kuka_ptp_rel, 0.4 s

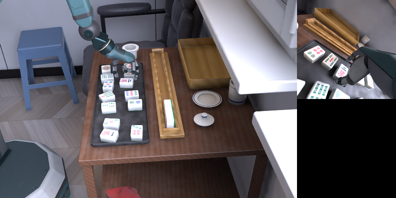R joints -13 69 99 -25 8, 601 146 53, -1 8 -100, 99 12 0, 41, tips 15 8 124, 15 85 125, 6 43 74. Torso joints 734. Camera 930 -972 779, -17 79 -59, 98 19 -3

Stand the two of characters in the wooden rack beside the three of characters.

PTP_REL {A1 0.01, A2 1.72, A3 -1.18, A4 -0.60, A5 0.33}
GRIP(40.9)
